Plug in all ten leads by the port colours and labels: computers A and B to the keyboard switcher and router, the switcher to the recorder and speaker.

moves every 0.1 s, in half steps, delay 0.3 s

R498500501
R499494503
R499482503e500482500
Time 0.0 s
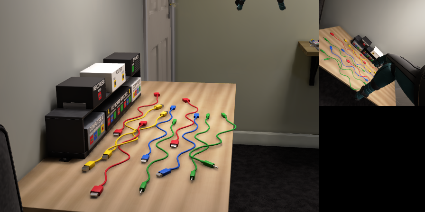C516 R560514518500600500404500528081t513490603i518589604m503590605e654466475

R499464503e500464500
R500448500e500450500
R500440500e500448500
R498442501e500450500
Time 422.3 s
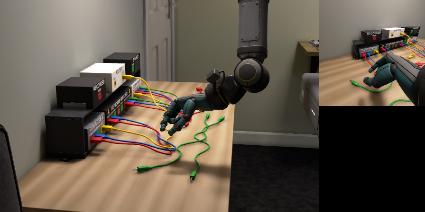C516 R504579482438569462448500585009t513524604i513555605m505537562e562479513

hold
hold
hold
hold
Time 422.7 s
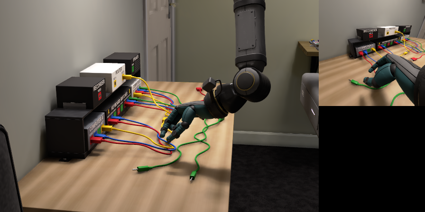C516 R503582481435570468456500590009t513524604i513555605m505537562e558484510

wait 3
R493506499
R484514494
R470528487500502500500
R458538480
R452546476497504499500
R454550477497504499500
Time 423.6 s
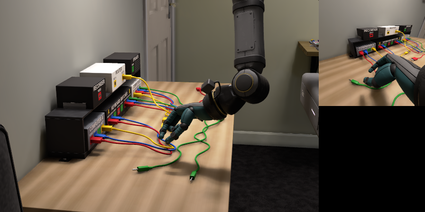C516 R502583480435569468455500590009t513524604i513555605m505537562e557485510

R468548484
R482542490
R493530499
R498518501
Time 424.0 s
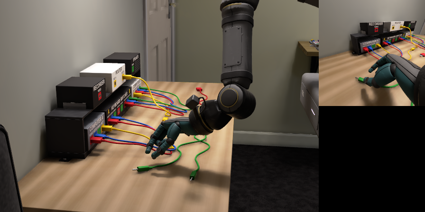C516 R495590477435569469457500590009t513524604i513555605m505537562e552494506

hold
hold
Rt500502500i500497500
Rt499504500i500495500
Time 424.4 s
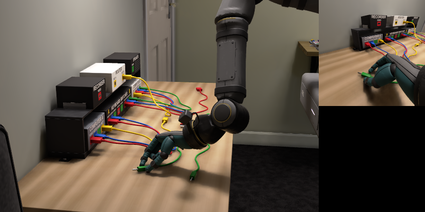C516 R492597475435569469458501591009t513524604i513555605m505537562e550500505

hold
Rt499504500i500494499
Rt499504500i500494500
Rt499504500i500495500
Rt499502500i500497500
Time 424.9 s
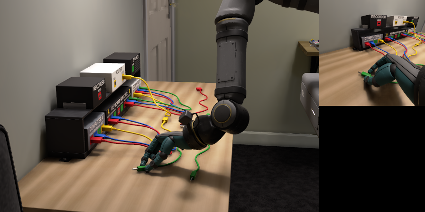C516 R492597475435569469458500591005t513527604i513551606m505537562e550500505

Rt500506498i501494497m500500499
Rt500512496i502488495m500500497
R500502500t501516494i503484493
Ri503486494m500500497
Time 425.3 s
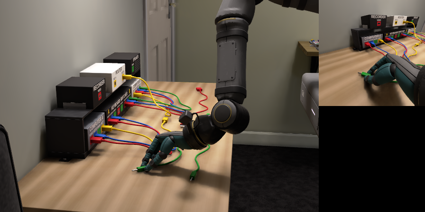C516 R492597475435569469458500591002t513528605i513548606m505537562e550500505

Rt501516494i503485494m500500497
Rt500516494
Rm500500497
hold
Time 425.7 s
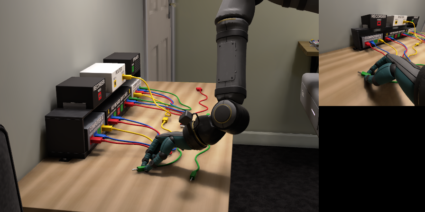C516 R492597475435569469458501591000t514529604i516546605m505537559e550500505

Rt502515495i497484493m500500497
hold
hold
Rt503516494i503485493m500501498
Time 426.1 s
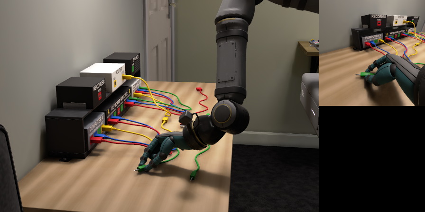C516 R492597475435569469458501591000t513530604i520546606m506537556e550500504

Rt502511496i502490496m500501499
Rt500503499i500498499m500500501
Rt500499500i500501500m500499501
Rt499499500i499502500
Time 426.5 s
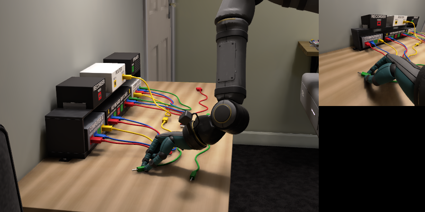C516 R492597475435569469458501591000t514529604i514546605m506537553e550500505

Rt500499500i500502500
Rt499498500i499503500
Rt499495500i499508500m500500502
Rt499494500i499509500m500498503
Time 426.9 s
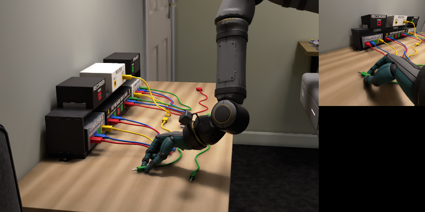C516 R492597475435569469458501591002t514527605i513547605m506537554e549500504

Rt498494500i499509500m500500506
Rt498495500i499507501
Rt498498500i499506501
R500496500t499504499i500501500m500500503
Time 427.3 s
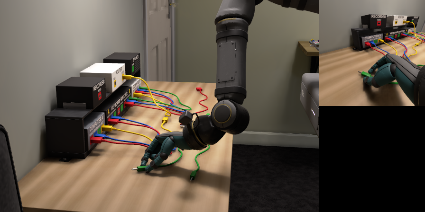C516 R492597475435569469458501591008t514523604i513553605m506536557e550500505

R500494500t500511498i501493498m499500500
Rt501516496i502487496m500500497
Rt501514496i502487496m500500497
R500502500m500500497
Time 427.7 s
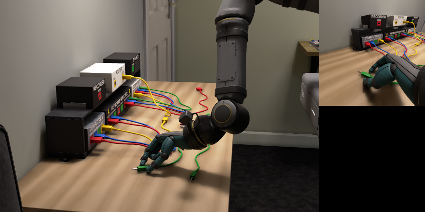C516 R492597475435569469458501591011t513523604i513556605m506536561e550500504

R500506500t500502500i500498500m500500497
Rt500500501i500500501
Rm500500497
Rt500504499i500497499
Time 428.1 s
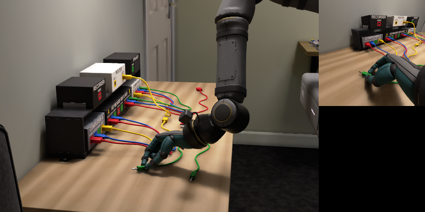C516 R492597475435569469458501591000t513532602i514549603m505536558e550499504

Rt500506498i500495498m500500498
Rt500507497i500493498m500501498
Rt500509497i501493498
Rt500510496i501491497
Rt501511496i502490496
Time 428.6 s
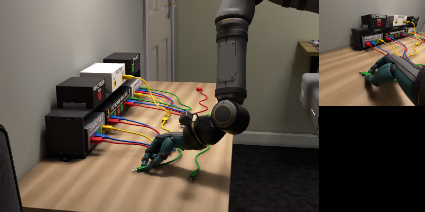C516 R492597475435569469458501591000t514531603i513549604m505537554e549500504

Rt501512496i502489496
hold
Rt500510497i501491497
Rt500511496i501489496
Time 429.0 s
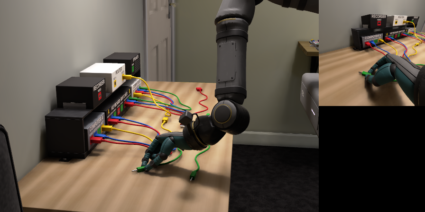C516 R492597475435569469458501591000t514531603i514549604m505537553e549500504

Rt500512496i502489496
Ri502488496
hold
R500498500t501513495i502487495
R500492500
R501482502t500514495
R500462504500502500500t500509497i501492497
R497448517501508502500t500505499i501496499e515462513
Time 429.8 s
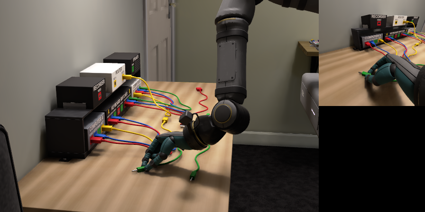C516 R492597475435569469458501591000t513531603i513548604m505537553e549500504

R492448541501520502500
R488458567503532503500
R485472584503540503500t501506498i501494498
R484484591504544505500
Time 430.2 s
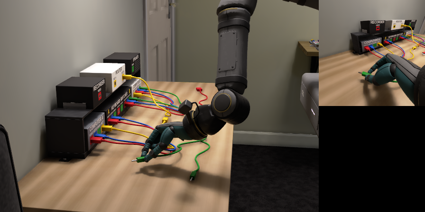C516 R492592476434569470459500591000t513531604i513549604m505537553e551495505

R483492593504544505500
R481496594505544502500
R476498592505544502500
R466502586503540503500e494532511
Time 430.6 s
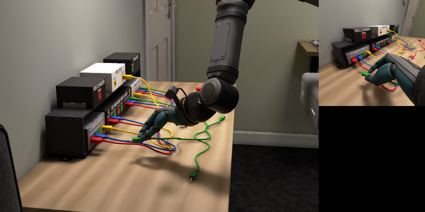C516 R489586492428568490484498599000t513531604i514549605m505537553e553492508

R450512564503528503500
R441518544503516501500
R443520524t501507498i501492498
R453518513500502500500t501509497i501491497
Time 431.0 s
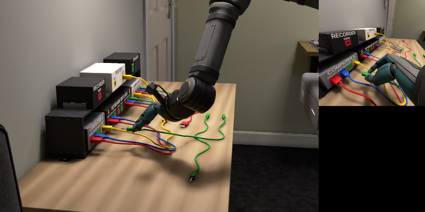C516 R483586509427567511510495599000t513531604i514549605m505537553e553495510

R466512507t501511496i501489496
R480508505
R490504502t501506498i501494498
hold
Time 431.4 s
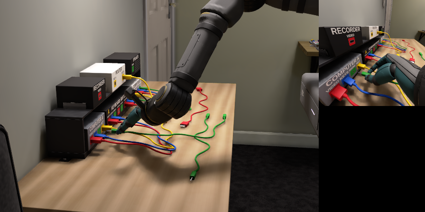C516 R474589513427567515515494599000t513531604i514549605m505537553e550503508

hold
Rt500506498
hold
hold
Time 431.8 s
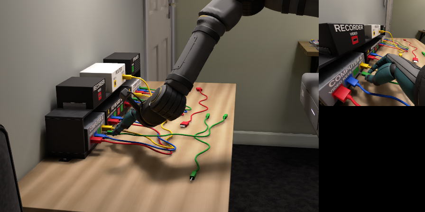C516 R472590514427567515515494599000t513531604i513549605m505537553e549505508

R498498501
R495498502499500498500
R493498503
R491498504499502498500
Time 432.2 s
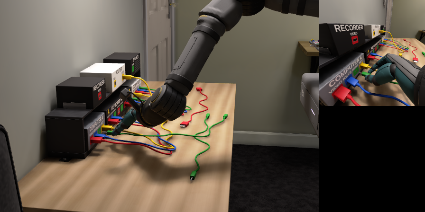C516 R472590514427567515515494599000t513531604i513549605m505537553e549505508

R493500503
R495500502
R496500502
R496500502
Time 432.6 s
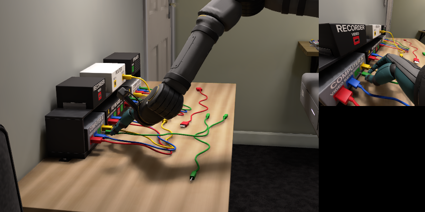C516 R470590514428568515515494599000t513531604i513549605m505537553e549506508

R494500501
R495498502
R496498502
hold
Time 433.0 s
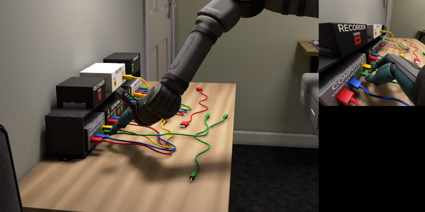C516 R469590514428568515516494599000t513531604i513549605m505537553e549506507

hold
R496498502t501508498i501492498
R494498501t502513496i502487495
R492498501t503515494i503485493
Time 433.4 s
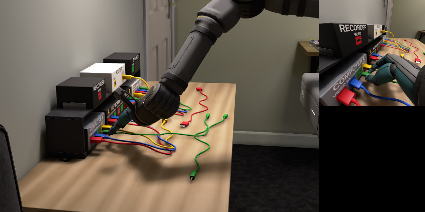C516 R469590514428568515516494599000t512531604i513549605m505537553e549506507

R492500501t504518492i504481491
R489500500t504521490i504479489
R488500499t505524489i505476488
R487498499t505526486i505473485
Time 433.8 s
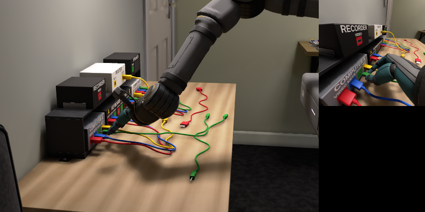C516 R468590514428568515516494599000t512532604i514549604m505537553e549507507

R487498499t506529484i506471483
R487500499
R486500498
R486502498
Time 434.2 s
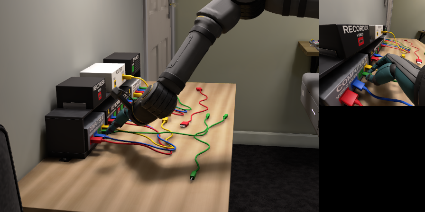C516 R467590514428568515516494599000t512533603i514549604m505537553e549507506

R484502498
R482502499
R482502499
R482502499
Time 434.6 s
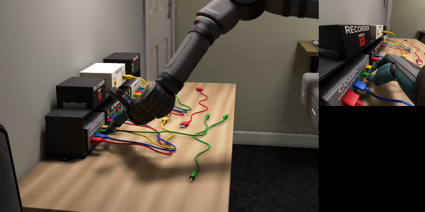C516 R466589514428568516516494598000t510533603i513549604m505537553e549508506

hold
hold
R484504498
R483506497
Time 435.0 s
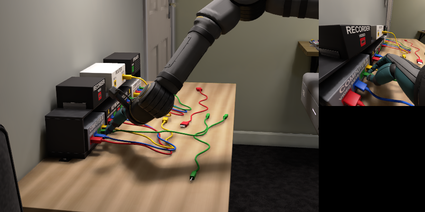C516 R466589514428568516517494598000t509534603i513549604m505537553e549508506

hold
R481504497
hold
hold
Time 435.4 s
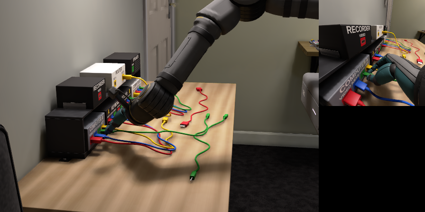C516 R466589514428568516517494598000t509534603i513549604m505537553e548508505

hold
R482504495
hold
R480504496
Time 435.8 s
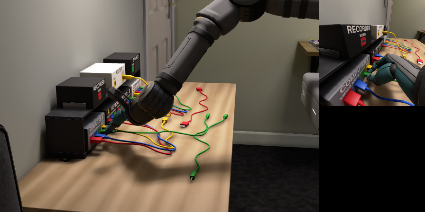C516 R466589514428568516517494598000t509534603i513549604m505537553e548509505

hold
hold
hold
hold
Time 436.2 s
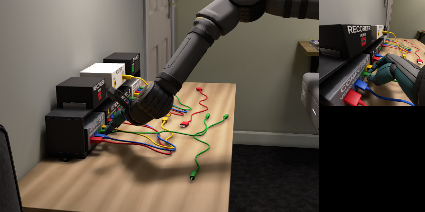C516 R466589514428568516517494598000t509534603i513549604m505537553e548509505

R480504496
hold
hold
hold
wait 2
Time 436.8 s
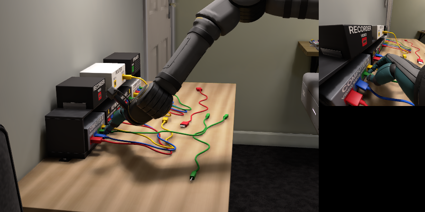C516 R465589514428568516517494598000t509533603i513549604m505537553e548509505

R485504496
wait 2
R490502498t505522489i504477489
R496500500t502508497i502492497
R496500500t500499500i500501500
Rt500499500
Rt500499500i499500500
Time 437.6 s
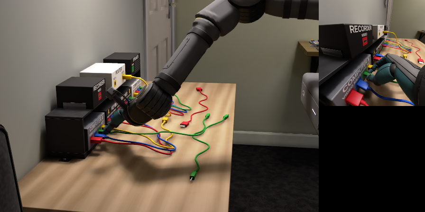C516 R465590514428568516517494598000t509533603i514549604m505537553e548509505

hold
hold
hold
R504494498
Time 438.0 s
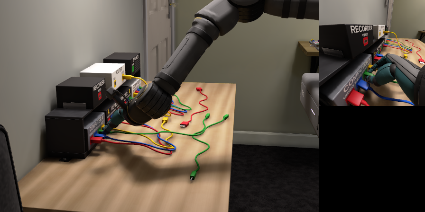C516 R464590514428568515516494599001t509531603i513552605m505537553e548509505

R508488499t500497500i500501499
R521474497
R532462499500502500500t500498500
R552450503500510500500t502496501i500501501m500500503
R566450510499520498500t503496501m500499504
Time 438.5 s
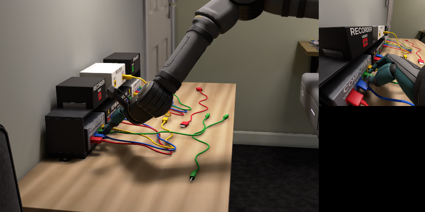C516 R465589514428568515516494599002t509531603i513552605m505537553e548508505

R572462518499532498500t503496501i500501501m500499507e517462519
R571476527497540499500
R567490531498544501500
R564498535500546500500m500500502
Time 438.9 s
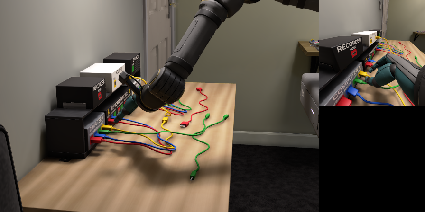C516 R475580514429568520523495597007t511526604i513554605m505537556e551498508

R562502536499546498500m500500502
R562502536499546498500
R560500535498546501500
R560500535498544501500
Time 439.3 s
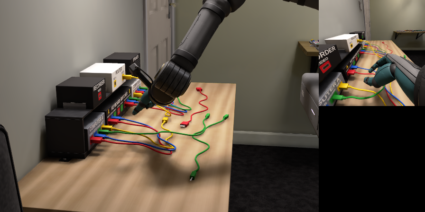C516 R487578520437568538548496588008t512525604i513554605m506536560e553496511

R560500535498544501500
R560500536498544501500
R560500536498546501500
R560500536500546500500
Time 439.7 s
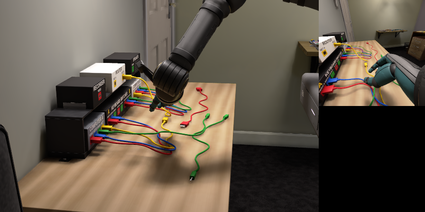C516 R499578527450568553571497571008t512525604i513554605m506536562e554496513

R560500535499544498500e512510527
R559500537500544500500
R559500537498544501500
R559500537498544501500
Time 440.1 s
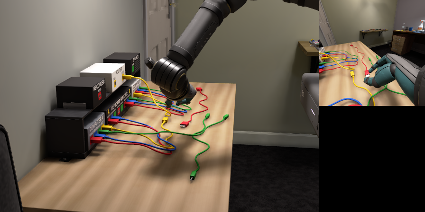C516 R511578534466568565588498548008t512525604i513554605m506536562e555497517

R559500537498544501500
R559500537498546501500
R559500539500546500500
R559500539500544500500e518494520
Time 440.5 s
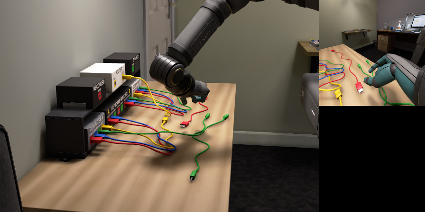C516 R522578541485569571598498522008t512525604i513554605m506536562e558498522

R559502539501544502500e518494520
R557502538499544503500e521496523
R551508534498540501500
R544514530500534500500
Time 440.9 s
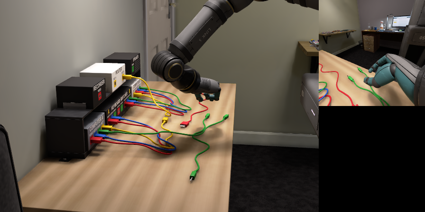C516 R532579547503569572600499497008t512525604i513554605m506536562e562498527

R529516520500522500500
R515516509
hold
R500504500
